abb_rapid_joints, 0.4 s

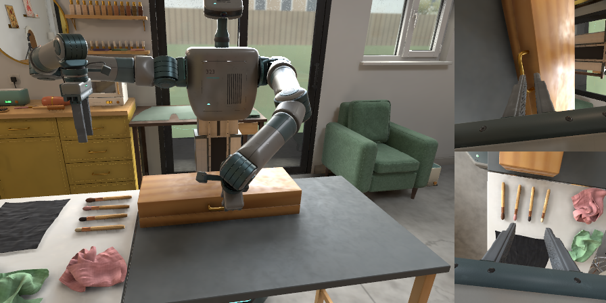R joints 122 83 -106 121 -78 102 -51, 424 -482 308, -1 0 -100, 100 1 -1, 58. L joints 83 -6 -110 42 -46 104 -43, 548 -59 119, -72 0 -70, -70 -1 72, 16. Torso joints 745. Base. Camera 1376 -188 600, -92 15 -36, 15 99 1
T_ROB_R: MoveAbsJ [122.4,82.9,-106.5,121.4,-78.4,101.7,-51.5], vmax, fine, tool0;
T_ROB_R: g_MoveTo 58.3;
T_ROB_L: MoveAbsJ [83.4,-6.4,-110.3,41.8,-46.4,103.8,-43.0], vmax, fine, tool0;
T_ROB_L: g_MoveTo 15.8;
Set_torso [744.6];
Set_base [0.0,0.0,0.0];

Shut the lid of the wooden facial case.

T_ROB_R: g_MoveTo 67.4;
T_ROB_L: MoveAbsJ [86.6,-2.9,-109.7,50.1,-46.8,100.2,-39.6], vmax, fine, tool0;
T_ROB_L: g_MoveTo 29.9;
